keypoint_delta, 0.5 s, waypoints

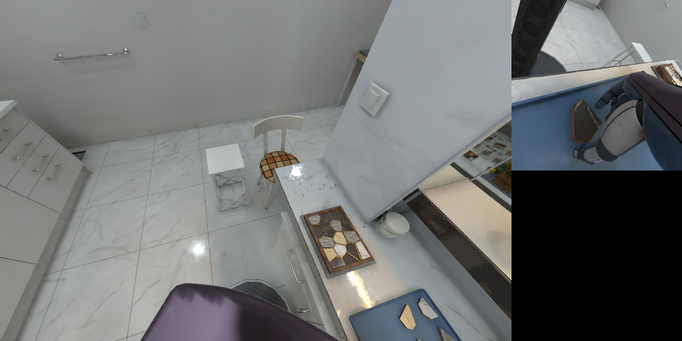R 436 741 -292, -2 100 2, -72 -3 70, 35, tips 12 7 105, 12 72 105, 5 36 62, -8 34 56, -18 33 50. Base. Camera 767, 0 78 62, 100 0 0

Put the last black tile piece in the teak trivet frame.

R499508500494500508509501492t500506500i500490500m500500500r500500499l500500500 B500500500
